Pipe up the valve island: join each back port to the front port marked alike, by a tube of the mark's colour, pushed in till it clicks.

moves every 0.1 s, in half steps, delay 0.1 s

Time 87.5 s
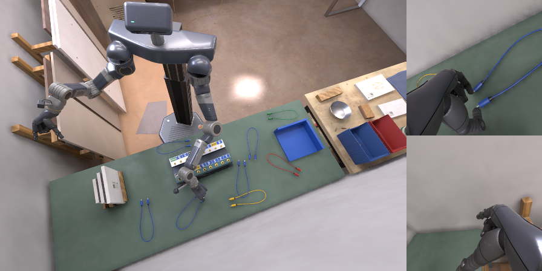C570 R315717326508564424401500490071t515488623i515606624m506543574r490541566l479539560e330747414 L495814266500600500432500574017t517477607i517432608m507456574r490460566l479461560e515755355

Lt500497499i500502499m499500500r500501500l501500500
Lt501491498i501506498m500500498r500500498l500500498
Lt500500501i499496502m500500501r500500501l500500501
Lm500500501
L500498502
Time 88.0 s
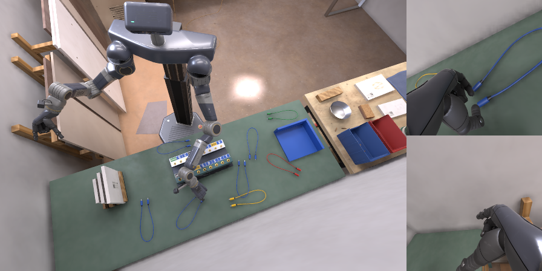C570 R315717326508564424401500490071t515488623i515606624m506543574r490541566l479539560e330747414 L495814266500600500432500574008t517470605i518437606m506456573r490460565l478461558e514755355

hold
Lt500501500
hold
hold
L498500500500508500500
L498500500500516500500
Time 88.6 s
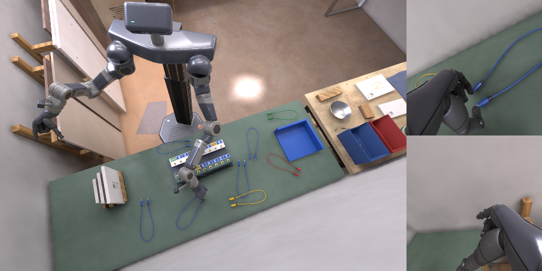C570 R315717326508564424401500490071t515488623i515606624m506543574r490541566l479539560e330747414 L495814266500600500434500575014t517473606i517432608m506456574r490460566l478461560e515756356

L498502502500524500500
L498504504500532500500
L498506502500536500500e529506519
L498506502500534500500
L498510502500530502500
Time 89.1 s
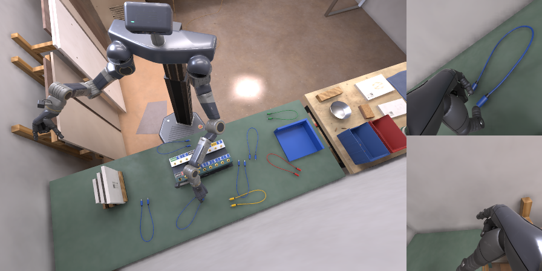C570 R315717326508564424401500490071t515488623i515606624m506543574r490541566l479539560e330747414 L495815266500600500456500590014t517473606i517432608m506456574r490460566l478461560e520757359

L498516502498524502500
L498526502498514500500
L498532502500504500500
L498526500
L498514500
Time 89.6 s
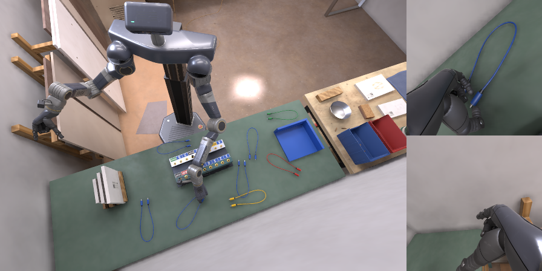C570 R315716326508564424401500490071t515488623i515606624m506543574r490541566l479539560e330747414 L495821266500600500469500595014t517473606i517432608m506456574r490460566l478461560e522759362

L498506502
hold
hold
L500502504500484500500t501496500i501505500
L502506504500468500500t501495500
